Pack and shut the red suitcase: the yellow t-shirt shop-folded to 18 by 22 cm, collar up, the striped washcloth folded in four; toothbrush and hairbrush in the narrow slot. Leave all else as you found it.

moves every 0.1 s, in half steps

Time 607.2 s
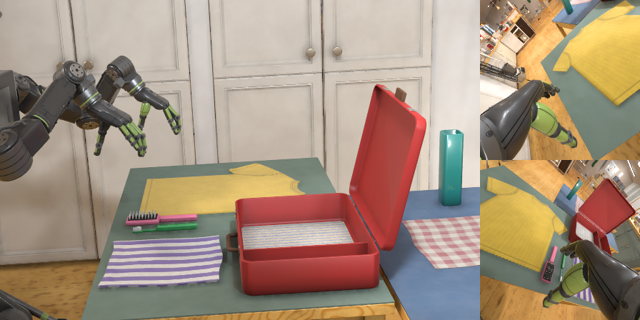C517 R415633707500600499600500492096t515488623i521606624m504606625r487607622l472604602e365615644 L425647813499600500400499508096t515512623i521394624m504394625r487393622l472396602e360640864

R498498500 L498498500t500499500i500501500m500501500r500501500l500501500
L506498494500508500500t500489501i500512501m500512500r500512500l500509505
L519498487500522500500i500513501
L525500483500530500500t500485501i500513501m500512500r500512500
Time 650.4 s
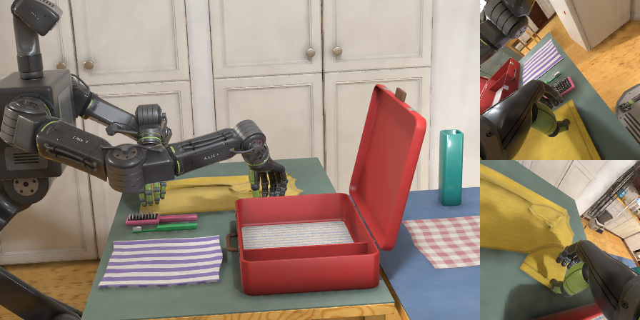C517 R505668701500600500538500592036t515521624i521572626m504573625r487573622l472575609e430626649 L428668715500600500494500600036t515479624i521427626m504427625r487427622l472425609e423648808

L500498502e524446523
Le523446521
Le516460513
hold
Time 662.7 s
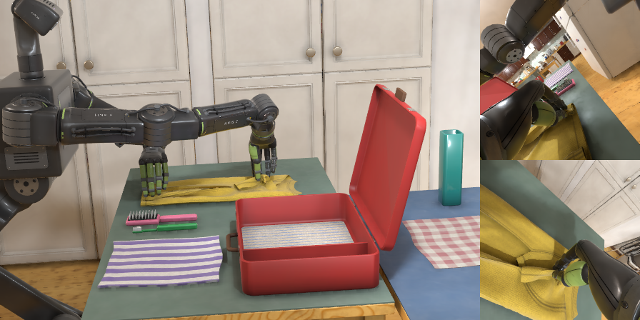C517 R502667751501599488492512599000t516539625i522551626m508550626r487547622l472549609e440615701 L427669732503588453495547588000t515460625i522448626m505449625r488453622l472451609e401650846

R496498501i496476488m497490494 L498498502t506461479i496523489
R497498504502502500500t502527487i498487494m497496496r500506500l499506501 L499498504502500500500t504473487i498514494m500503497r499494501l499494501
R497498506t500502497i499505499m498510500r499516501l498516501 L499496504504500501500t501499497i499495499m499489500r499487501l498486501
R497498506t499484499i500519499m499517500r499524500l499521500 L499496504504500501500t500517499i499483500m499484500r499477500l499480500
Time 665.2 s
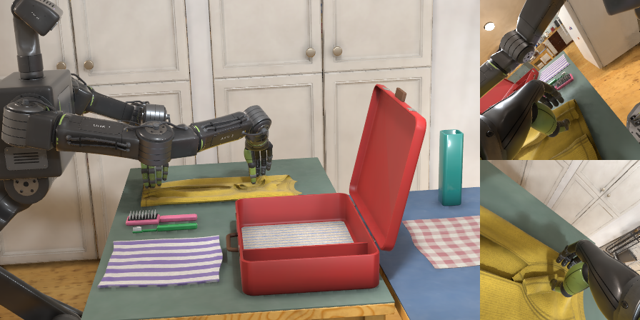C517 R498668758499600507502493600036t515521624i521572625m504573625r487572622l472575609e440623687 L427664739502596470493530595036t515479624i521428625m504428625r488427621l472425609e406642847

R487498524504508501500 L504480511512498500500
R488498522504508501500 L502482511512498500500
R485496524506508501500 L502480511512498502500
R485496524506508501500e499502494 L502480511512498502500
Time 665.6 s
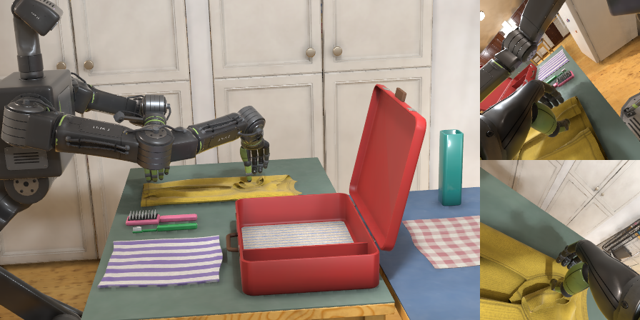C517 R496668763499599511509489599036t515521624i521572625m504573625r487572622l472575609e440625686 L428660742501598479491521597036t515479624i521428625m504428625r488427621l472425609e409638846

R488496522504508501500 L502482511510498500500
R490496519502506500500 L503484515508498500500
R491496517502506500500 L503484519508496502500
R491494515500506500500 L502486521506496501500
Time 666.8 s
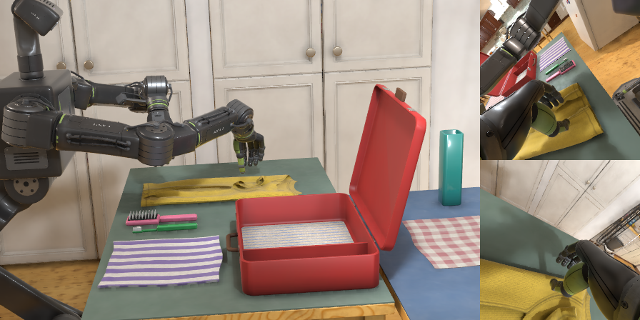C517 R492665773500599511521489597036t515521624i521572625m504573625r487572622l472575609e440623687 L431653756501600493483507598036t515479624i521428625m504428625r488427621l472425609e408627853

R499484496498504502500 L499494524504494501500
R499484496496504501500 L499494524504494501500
R497484495496504499500 L500494522504496501500
R497486495498504500500 L499494524504496501500
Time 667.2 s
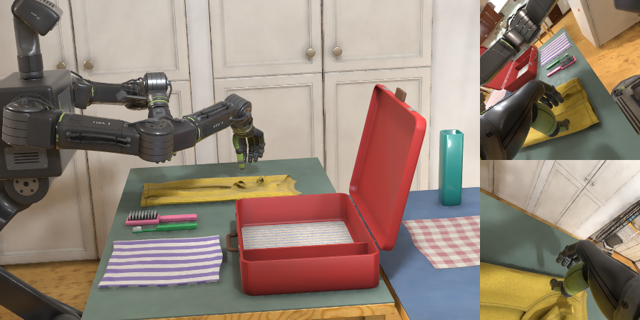C517 R492662772499600509524492597036t515521624i521572625m504573625r487572622l472575609e441621686 L431653762500600495480505598036t515479624i521428625m504428625r488427621l472425609e405625856

R499486496498504500500 L501494525504494501500
R498484498498504500500 L501494525504494501500
R499484496496504499500 L499494524504494501500
R499484496 L499494524506496499500
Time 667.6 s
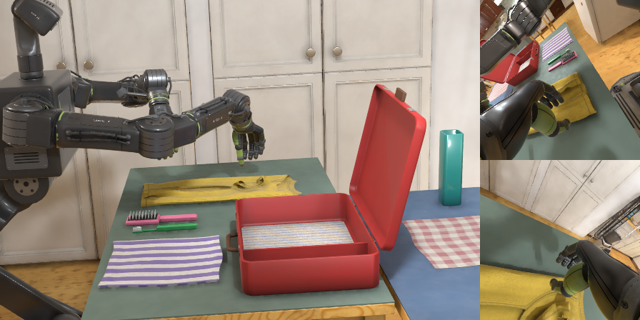C517 R492659771500600506527494596036t515521624i521572625m504573625r487572622l472575609e441618686 L432652768500600498475502597036t515479624i521428625m504428625r488427621l472425609e401624859

R497484495498502502500 L502494521504496499500
L502496513502496500500
hold
hold
hold
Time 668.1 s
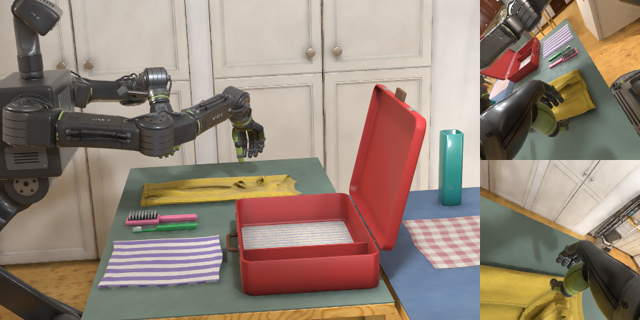C517 R492658771499600505528495596036t515521624i521572625m504573625r487572622l472575609e441617686 L432651771500600500473500596036t515479624i521428625m504428625r488427621l472425609e399623861

hold
R507492473498506500500 L520498512500494500500
R514488446496512499500e500484459 L542498526500488500500
R519486432496514499500 L549498532500484500500
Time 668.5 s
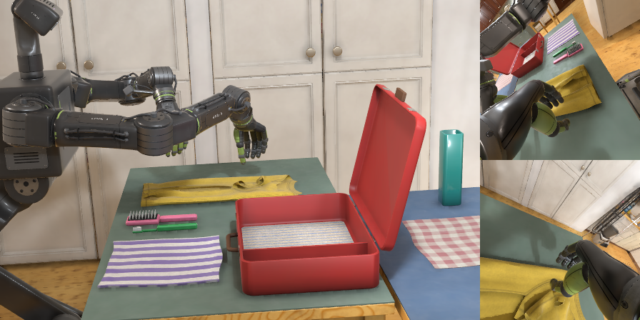C517 R495656764500600503534497594036t515521624i521572625m504573625r487572622l472575609e441616682 L438651775500600500467500594036t515479624i521428625m504428625r488427621l472425609e398622862

R517486434496512499500 L549498532500484500500
R516486436494512499500 L549498532502486498500
R516486438496512501500 L549498530502486498500
R515492442498510502500 L558498517500486500500
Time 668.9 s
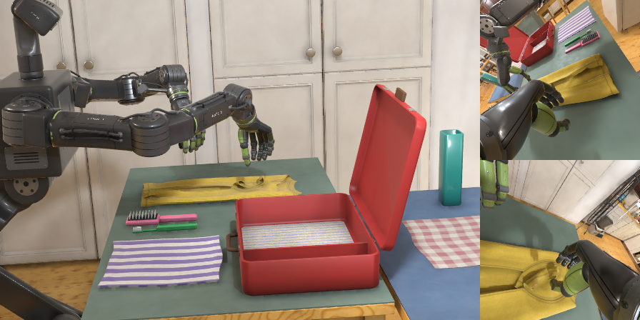C517 R498654752500600500541499591036t515521624i521572625m504573625r487572622l472575609e440614672 L448651781500600500458500591036t515479624i521428625m504428625r488427621l472425609e397622862

R514496448500508500500 L565498500500488500500
R514498450500508500500 L567500492500488498500e535498476
R514498450500508500500 L567500492500488498500
R511498451500508500500 L566500494500488498500
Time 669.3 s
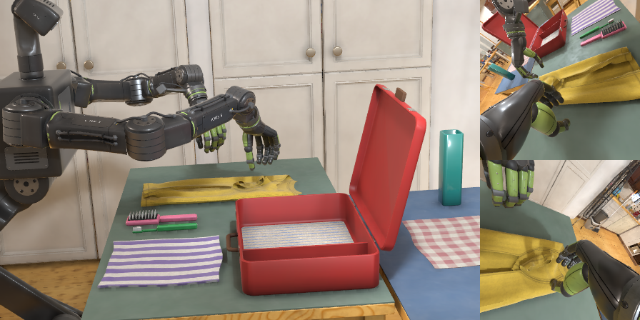C517 R502654741500600500547500588036t515521624i521572625m504573625r487572622l472575609e439614666 L463652781500600500450500586036t515479624i521428625m504428625r488427621l472425609e404622857

R511498453500508500500 L566500494500488500500
R511496451500508500500 L564500494500488500500
R511498453498506500500e496494481 L562500496500490498500
R505498472498504500500e498490489 L538498495500494498500
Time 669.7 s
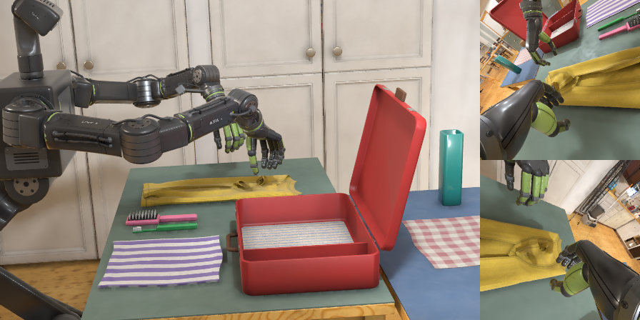C517 R505654730500600500552500585036t515521624i521572625m504573625r487572622l472575609e437614660 L479653780499600500442500582036t515479624i521428625m504428625r488427621l472425609e412622850

R502496490500502500500
hold
hold
hold
hold
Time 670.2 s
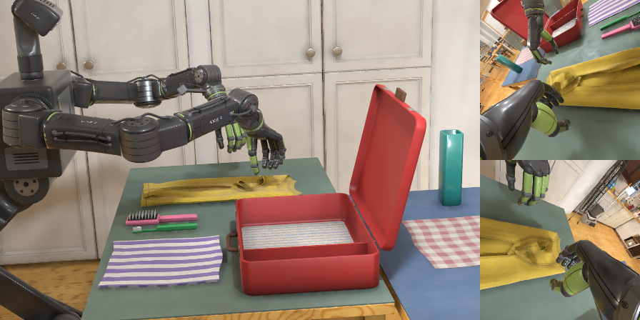C517 R505654729500600500552500585036t515521624i521572625m504573625r487572622l472575609e437613659 L479653780500600500442500581036t515479624i521428625m504428625r488427621l472425609e413622849

R500498490 L507500485502502500500t500512500i500488500m500487500r500488500l500488500
R504498480 L513500472504504501500t500517500i500483500m500483500r500485501l500483499
R507498475 L515498464504504499500r500485500
R507498475 L515498464504504499500
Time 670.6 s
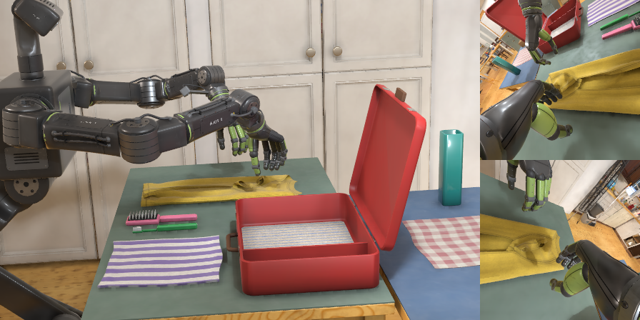C517 R506654726500600500552500585036t515521624i521572625m504573625r487572622l472575609e436613658 L482653775499600502444498583065t515493624i521413625m504413625r488413622l472410608e417622845

R506498477 L517500465506502499500
R506498477 L517500467506502501500
R506498477 L515500466504504501500
R506498477 L517500467504504499500
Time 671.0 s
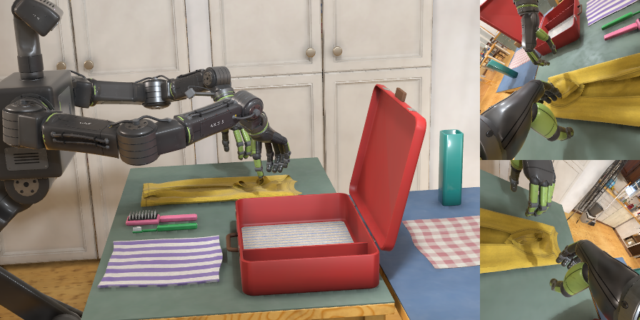C517 R508654721500600500552500585036t515521624i521572625m504573625r487572622l472575609e436614657 L486653768499600506446494584070t515496624i521411625m504411625r487410621l472408608e422621837

R506496479 L517500467504504499500
R504496478 L515500466504504501500
R503498482 L513506464506504501500
R503502486 L511510461506504499500e520492459
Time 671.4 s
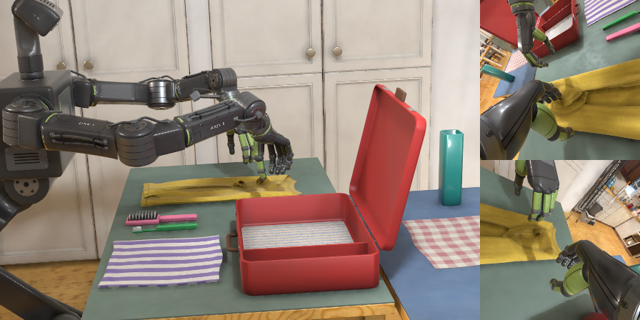C517 R509654716500600500552500585036t515521624i521572625m504573625r487572622l472575609e435614656 L489655760498599510448491585070t515496624i521411625m504411625r487410621l472408608e427620829

R502502490 L509512461506504499500e518490461
R502500490 L509512463508504500500
R504500491 L509512463508504500500
R502502490 L509514465506504501500
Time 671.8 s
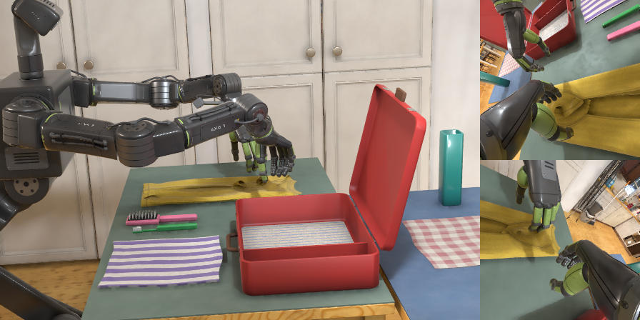C517 R511655714500600500552500585036t515521624i521572625m504573625r487572622l472575609e435614655 L492658752499599516451486586070t515496624i521411625m504411625r487410621l472408608e431618819

L504522478504504501500
R498498500 L499532496
L497536504
L497534506
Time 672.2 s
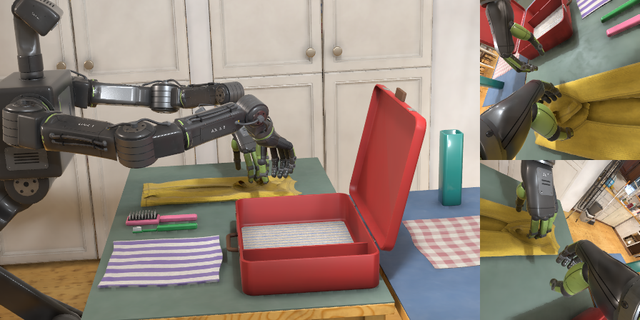C517 R511655713500600500552500585036t515521624i521572625m504573625r487572622l472575609e435614655 L493664749499598518453484587070t515496624i521411625m504411625r487410621l472408608e431621816

L497520504
R498498500
hold
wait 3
R497498504
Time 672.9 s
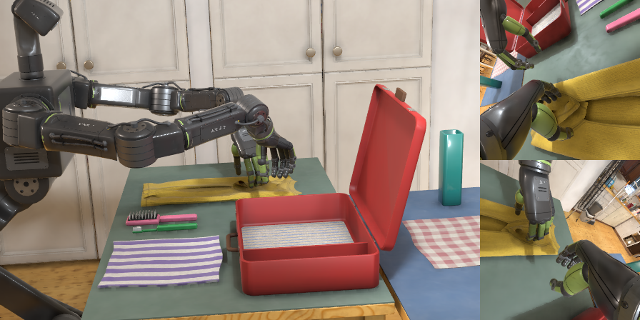C517 R511655713500600500552500585036t515521624i521572625m504573625r487572622l472575609e435614655 L493667750499598518453484587070t515496624i521411625m504411625r487410621l472408608e431623816

L499496504
hold
hold
hold
